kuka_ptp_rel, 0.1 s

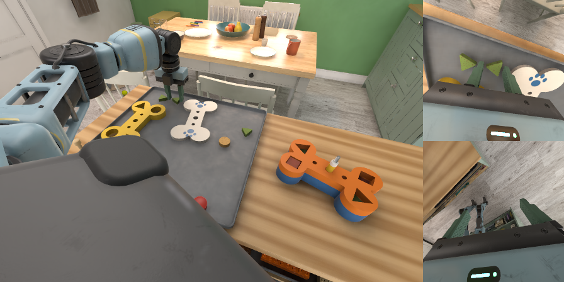R joints 17 132 13 119 129 -73 31, 383 -360 230, 1 0 -100, 0 -100 0, 110. L joints 108 65 -90 53 91 -83 17, 518 635 28, 1 1 -100, 49 -87 0, 42. Torso joints 431. Base. Head 46 46. Camera 157 58 463, 49 50 -72, 72 -70 0

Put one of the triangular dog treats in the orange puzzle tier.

L: GRIP(28.6)
